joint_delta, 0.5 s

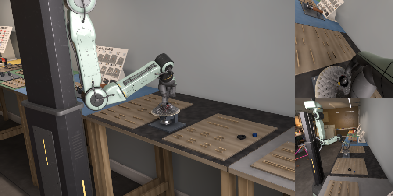R joints 29 -4 117 31 -94 -50, 464 -78 108, -4 3 -100, 87 50 -2, 35, tips 19 19 137, 21 95 137, 8 52 80, -13 50 71. Torso joints 791. Base. Camera -893 -1220 691, 70 65 -29, 66 -75 -8

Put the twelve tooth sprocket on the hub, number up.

R502502507503493503501t502499500i500499499m500500501r500500500 B500500500
